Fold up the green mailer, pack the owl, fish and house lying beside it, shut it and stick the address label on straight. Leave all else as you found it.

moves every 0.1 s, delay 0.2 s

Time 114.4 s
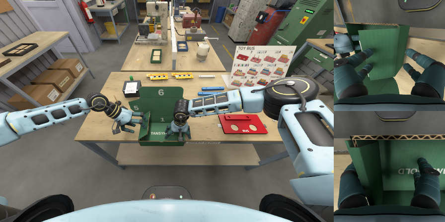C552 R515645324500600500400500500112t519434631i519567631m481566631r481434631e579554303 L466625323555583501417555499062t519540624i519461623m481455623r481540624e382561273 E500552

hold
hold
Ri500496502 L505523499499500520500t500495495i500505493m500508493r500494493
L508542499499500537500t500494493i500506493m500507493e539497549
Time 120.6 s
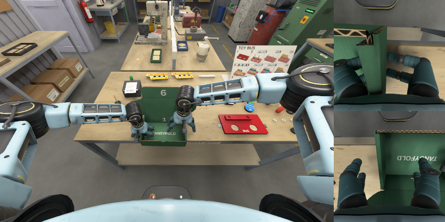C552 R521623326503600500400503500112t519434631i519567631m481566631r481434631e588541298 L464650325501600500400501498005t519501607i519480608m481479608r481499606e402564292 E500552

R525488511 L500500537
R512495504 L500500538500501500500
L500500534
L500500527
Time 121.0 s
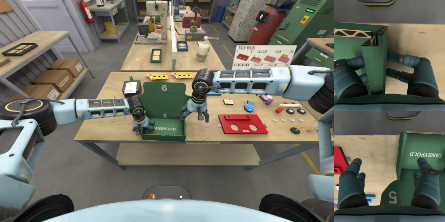C552 R533615332503600500400503500112t519434631i519567631m481566631r481433631e595539294 L464650336500600500400500500005t519501607i519480608m481478608r481499606e407565295 E500552

R500500499 L500500516r500495497
hold
L500500502
L499500500
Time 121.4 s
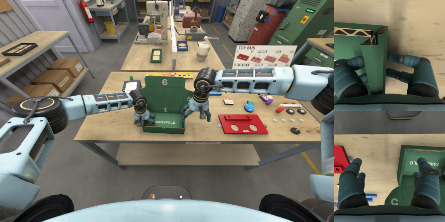C552 R534615332503600500400503500112t519434631i519567631m481566631r481433631e595539293 L465650345501600500400501500005t519501607i519480608m481478608r481499606e411566297 E500552

Lm500507496
hold
hold
hold
L499500498
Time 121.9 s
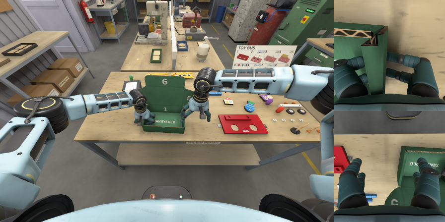C552 R534615332504600500400504500112t519434631i519567631m481566631r481433631e595539294 L464650345500600500400500500005t519501607i519480608m481478608r481499606e411566297 E500552

Li500505498
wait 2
L500497499t500499499i500503498m500504498r500497498
L500493499t500499500i500500499m500501500r500499500
L500487499t500502500i500498500m500498500r500502500
L500482498t500504500i500497501m500498501r500504500
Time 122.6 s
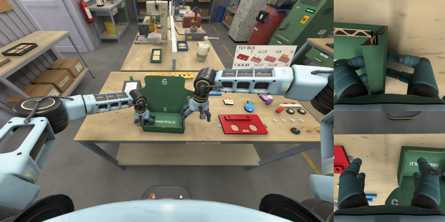C552 R534615332504600500400504500112t519434631i519567631m481566631r481433631e595539294 L464649345500600500400500500006t519501607i519480608m481478608r481499606e411565297 E500552

L500479498t500511500i500495503m500496503r500512500
L500477499t500520502i500481517m500480519r500526503
L501470499t500531514i500472522m500467522r500539517e496484500
L501462498t500535522i500462518m500466517r500539523
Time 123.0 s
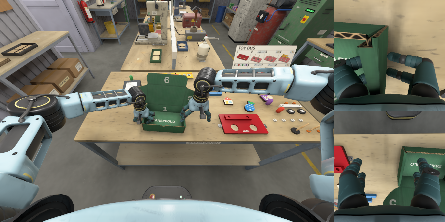C552 R534615332504600500400504500112t519434631i519567631m481566631r481433631e595539293 L464643345500600500400500500017t519509608i519475610m481474611r481506607e409562297 E500552

L496452492t500532519i500473509r500533519
L489448486t500520509i500488501m500490500
L478452476i500501499m500500499
L471460470i500507499m500506499
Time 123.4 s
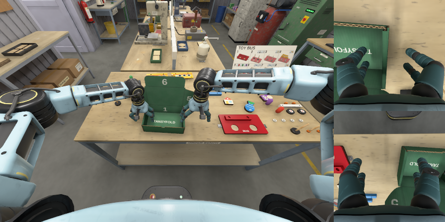C552 R534615332503600500400503500112t519434631i519567631m481566631r481433631e595539293 L464630344501600501400501500095t519549630i519438632m481439632r481549630e405555295 E500552

L472472471i500507500m500507500
L478482477i500504500
L487491486
hold
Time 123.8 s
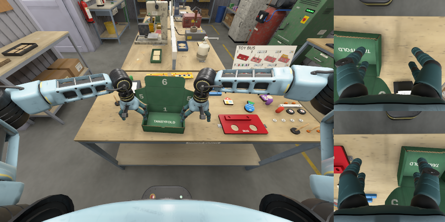C552 R534615332504600500400504500112t519434631i519567631m481566631r481433631e595539294 L455617335501600501400501500094t519554631i519444631m481444631r481555631e394550287 E500552

hold
hold
hold
hold
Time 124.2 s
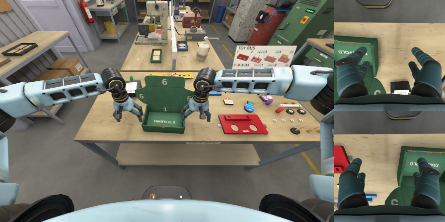C552 R534615332504600500400504500112t519434631i519567631m481566631r481433631e595539294 L453615332501600500400501500093t519554631i519445631m481445631r481555631e392550286 E500552

Lt500502500i500499500m500499500r500502500
Lt500506500i500495500m500495500r500505500
Lt500509500i500491500m500491500r500509500
Lt500509500i500490500m500490500r500509500
Lt500506500r500507500
hold
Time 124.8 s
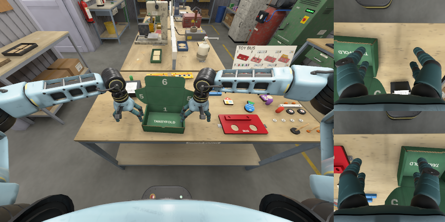C552 R534615332504600500400504500112t519434631i519567631m481566631r481433631e595539294 L453615332500600500400500500103t519560631i519441631m481441631r481559631e392550286 E500552

hold
hold
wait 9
R514500493500501500500t500506500i500494500m500494500r500507500 L496499498500510500500
R530501487500503500500t500512500i500487500m500488500r500513500 L492499497500520500500
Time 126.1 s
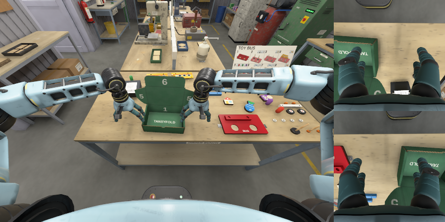C552 R534615332504600500400504500112t519434631i519567631m481566631r481433631e595539294 L453615332500600500400500500112t519566631i519434631m481434631r481566631e392550286 E500552

R550502482500504501500t500512500m500488500r500512500 L488498496500530500500
R561503480500505501500t500510500i500489500m500489500r500511500 L487497494500537501500
R569503482500506501500t500505500i500496500m500495500r500504500 L485497494500541501500e492497491
R572503485500507501500i500496500m500497500r500504500 L484498494500542501500e491497490
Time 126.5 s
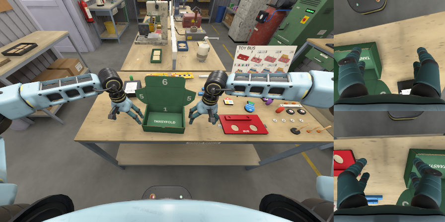C552 R545616328503600500400503503092t519446631i519555632m481555631r481445631e603539288 L450615332501600500403501525112t519566631i519434631m481434631r481566631e391550284 E500552

R573504487500507501500t500503500i500496500m500495500r500505500 L482499495500542500500e491497489
R572504487500508501500t500501500i500498500m500499500r500502500e529514447 L482499495500543500500
R569504485500507500500 L482498495500543500500
R563503483499507500500t500499500m500501500r500499500 L483498495500543500500
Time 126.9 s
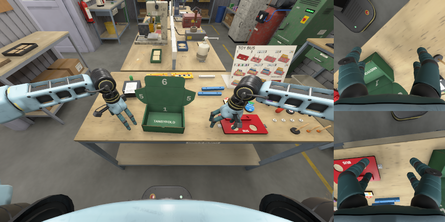C552 R570617324500600500401500511083t519451631i519550631m481549631r481451631e618544270 L444614330500600500427500569112t519566631i519434631m481434631r481566631e387549281 E500552

R550503484499505500500 L483498494500543500500
R536502488500504499500 L482498494500542500500
R519501493500502499500 L482498495500541500500
R508500497 L483499496500539500500
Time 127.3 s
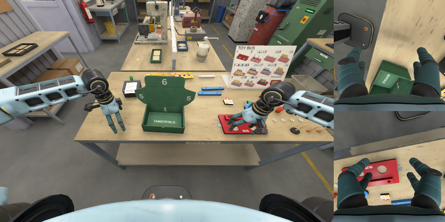C552 R591619318499600500402499519083t519450631i519550631m481550631r481450631e625551250 L437614329500600500478500597112t519566631i519434631m481434631r481566631e383549275 E500552

L487499496500531500500
L491499497501522501500
L495499497501512501500
hold
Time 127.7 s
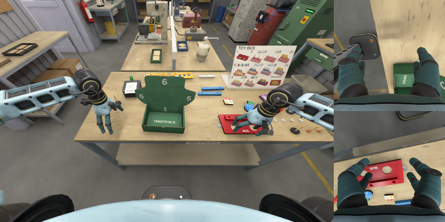C552 R594619318500600500402500520083t519450631i519550631m481550631r481450631e626551249 L433614327500600500517500598112t519566631i519434631m481434631r481566631e381550271 E500552

L499500499500502500500
hold
hold
hold
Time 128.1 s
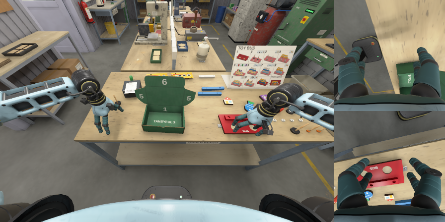C552 R594619318500600500402500520083t519450631i519550631m481550631r481450631e626551249 L432614327500600500522500597112t519566631i519434631m481434631r481566631e380550271 E500552

hold
hold
hold
R499498498
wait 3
R500500499 B501499501
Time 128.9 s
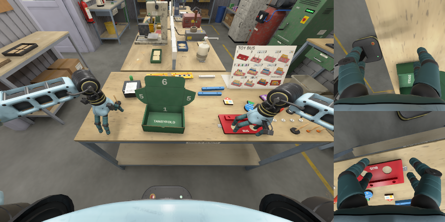C552 R594618317500600500402500520083t519450631i519550631m481550631r481450631e626551249 L432614327500600500522500597112t519566631i519434631m481434631r481566631e381550271 E500552

B505492508
B513480520
B522467533
B527458541
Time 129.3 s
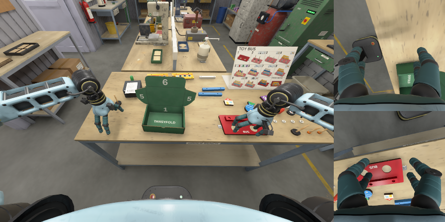C552 R594618318500600500402500520083t519450631i519550631m481550631r481450631e628551250 L433614328500600500522499597112t519566631i519434631m481434631r481566631e382550273 E500552

B528456543
B525462538
B518473528
B509487513
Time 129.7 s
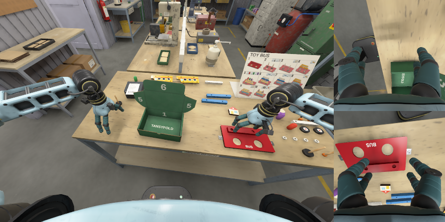C552 R593619317499600499402499520083t519450631i519550631m481550631r481450631e624551248 L431614327499600500522500597112t519566631i519434631m481434631r481566631e379550270 E500552

hold
hold
hold
hold
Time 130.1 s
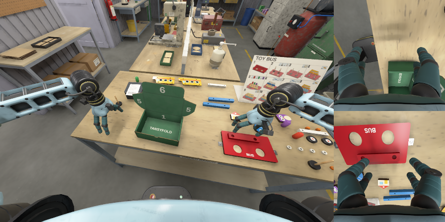C552 R593618317500600500402500520083t519450631i519550631m481550631r481450631e626551249 L432614327500600500522500597112t519566631i519434631m481434631r481566631e381550270 E500552

hold
hold
hold
hold
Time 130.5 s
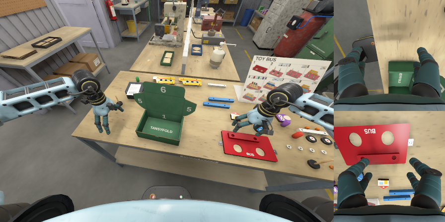C552 R594619317500600500402500520083t519450631i519550631m481550631r481450631e625551249 L432614327500600500522500597112t519566631i519434631m481434631r481566631e380550271 E500552

L499499498
hold
hold
R510500518
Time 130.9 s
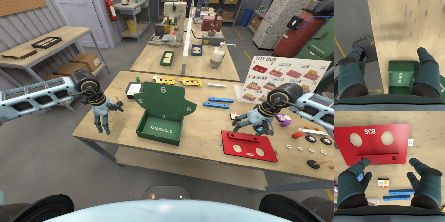C552 R594619317500600500402500520083t519450631i519550631m481550631r481450631e626551249 L432614327500600500522500597112t519566631i519434631m481434631r481566631e381550271 E500552

R520499539
R530499560
R533499570
R530499562501501499500
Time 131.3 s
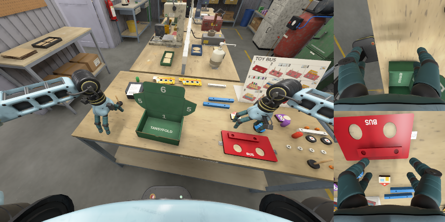C552 R599619329499600499402500520083t519450631i519550631m481550631r481450631e624548258 L432614328500600500522500597112t519566631i519434631m481434631r481566631e381550271 E500552

R522498547
R513498526
hold
hold
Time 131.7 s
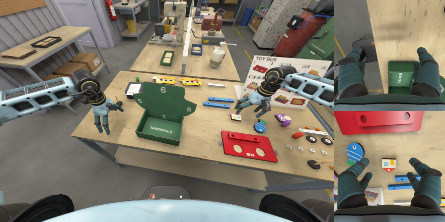C552 R608618346500600499402500520083t519450631i519550631m481550631r481450631e617546272 L432614327500600500523500597112t519566631i519434631m481434631r481566631e380550270 E500552

hold
hold
R501515506500501500500t500503500i500497500m500497500r500503500
R503530513i500495500m500495500r500505500e487508520
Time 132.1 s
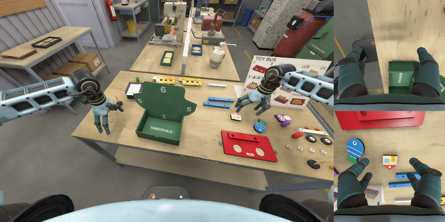C552 R608618347500600500402500520083t519450631i519550631m481550631r481450631e617546273 L432614327500600500522500597112t519566631i519434631m481434631r481566631e380550271 E500552

R504546517500502500500i500497500m500498500r500502500e481514529
R503552516t500504500i500495500m500494500r500506500
R502551510t500501500i500501500m500501500r500499500
R501543504t500499500i500501500m500501500r500499500
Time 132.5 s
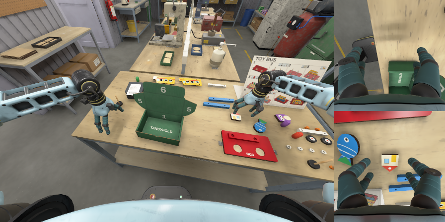C552 R609629352500600499402500522077t519453631i519547631m481547631r481453631e613549278 L432614327500600500522500597112t519566631i519434631m481434631r481566631e380550271 E500552

R500529500
R500518499t500499500
hold
hold
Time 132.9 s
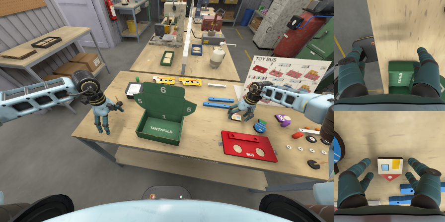C552 R610644354500600499403500523077t519453631i519547632m481547631r481453631e608556284 L432614327500600500522500597112t519566631i519434631m481434631r481566631e380550271 E500552

hold
hold
Rt500506500i500495500m500495500r500505500
Rt500512500i500489500m500488500r500511500
Rt500512500r500511500
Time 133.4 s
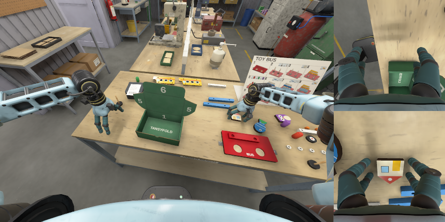C552 R610645354500600500403500522076t519454631i519546632m481546631r481454631e608557284 L432614327500600500522500597112t519566631i519434631m481434631r481566631e380550271 E500552

Rt500512500i500489500m500489500r500511500
Rt500510500i500489500m500488500r500512500
Rt500501500i500497500m500499500r500501500
Rt500504499i500492499m500492499r500508499
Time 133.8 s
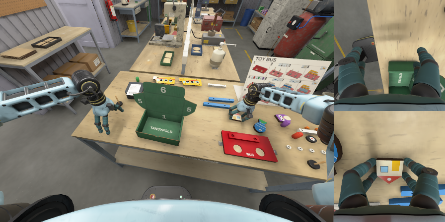C552 R610645354500600500403500522052t519467631i519535632m481536632r481464632e608557284 L432614327500600500522500597112t519566631i519434631m481434631r481566631e380550271 E500552

Rt500509498i500484497m500483497r500516497
Rt500514497i500478495m500478495r500522495
Ri500479495
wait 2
R500481499
R499462498
R498443496
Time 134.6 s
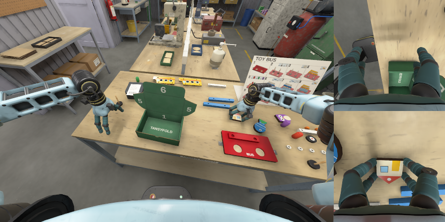C552 R610644354500600500403500523050t519468631i519535631m481535631r481465631e608556284 L432614327500600500522500597112t519566631i519434631m481434631r481566631e380550271 E500552

R496436490
R490441477
R483453461
R476469444
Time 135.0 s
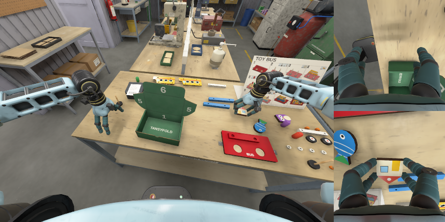C552 R609626352500600500403500523050t519468631i519535631m481535631r481465631e612550279 L432614327500600500522500597112t519566631i519434631m481434631r481566631e380550271 E500552

R470480434
R463486434499497501500
R456487442499491501500
R444486459499482501500
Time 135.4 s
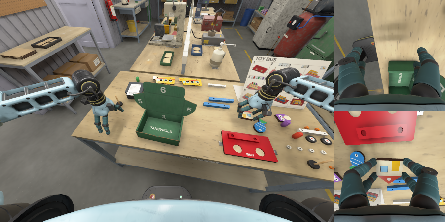C552 R599615331501600501402500522050t519468631i519535631m481535631r481465631e623548259 L432614327500600500522500597112t519566631i519434631m481434631r481566631e380550271 E500552

R434485476499473500500e495490513
R425485489498465500500e487481535
R421485497498461500500e479476548
R419486499499459501500e472474552
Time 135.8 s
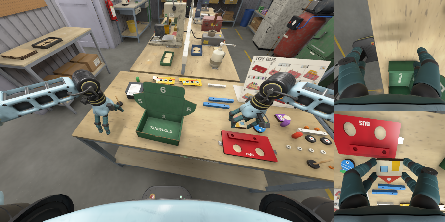C552 R578610321501600501400501494050t519468631i519535631m481535631r481465631e623546259 L432614327500600500522500597112t519566631i519434631m481434631r481566631e380550271 E500552

R418488500499459501500
R419496500500459501500
R419504500499459501500
R419512500499459502500
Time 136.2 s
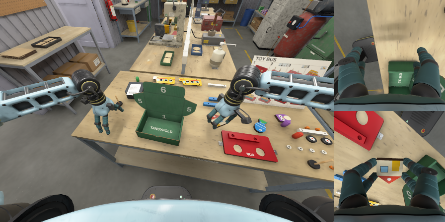C552 R554606321501600500411501454050t519468631i519535631m481535631r481465631e616539273 L432614327500600500522500597112t519566631i519434631m481434631r481566631e381550271 E500552

R419516500499459502500
R421518500500460502500e437504543
R426517500501463502500
R440514499501470502500
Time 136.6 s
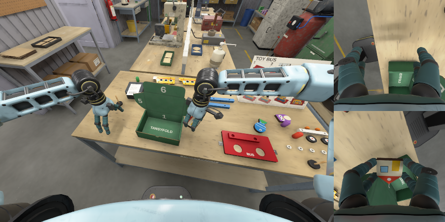C552 R523611321501600499449500414050t519468631i519535631m481535631r481465631e592537295 L432614327500600500522500597112t519566631i519434631m481434631r481566631e381550271 E500552

R456510498500478501500
R476506498500487501500
R489502499
hold
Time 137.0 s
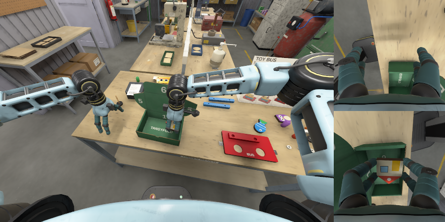C552 R507615321501600499475500403050t519468631i519535631m481535631r481465631e579539301 L432614327500600500522500597112t519566631i519434631m481434631r481566631e381550271 E500552

hold
hold
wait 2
R502500499
R503500499
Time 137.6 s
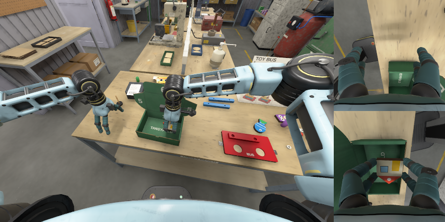C552 R505615322500600500478500403050t519468631i519535631m481535631r481465631e576539302 L432614327500600500522500597112t519566631i519434631m481434631r481566631e381550271 E500552

hold
hold
hold
R503514508
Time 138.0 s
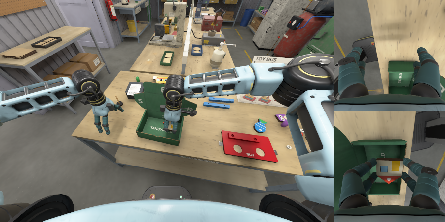C552 R506615322500600500478500403050t519468631i519535631m481535631r481465631e577539302 L432614327500600500522500597112t519566631i519434631m481434631r481566631e381550271 E500552

R505531517
R506549520
R506559516
R504557509501499501500
R503549504
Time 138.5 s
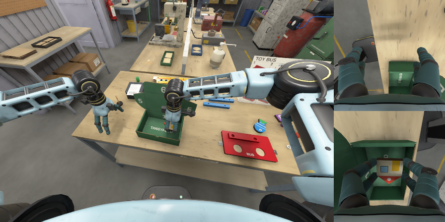C552 R507624326501600499478499403050t519468631i519535631m481535631r481465631e575544304 L432614327500600500522500597112t519566631i519434631m481434631r481566631e381550271 E500552

R501533501
R501520499501500500500
hold
hold
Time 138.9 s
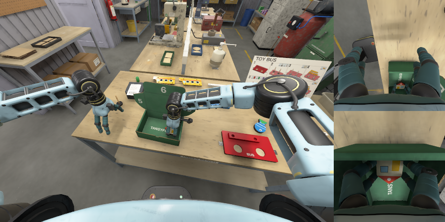C552 R507643329500600500478500402050t519468631i519535631m481535631r481465631e572555304 L432614327500600500522500597112t519566631i519434631m481434631r481566631e381550270 E500552

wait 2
Rt500506499i500490498m500489498r500511498
Rt500499500i500499500m500499500r500499500
Rt500498500i500502500m500502500r500498500
Rt500496500i500504500m500504500r500496500
Rt500496500i500504500m500504500r500497500
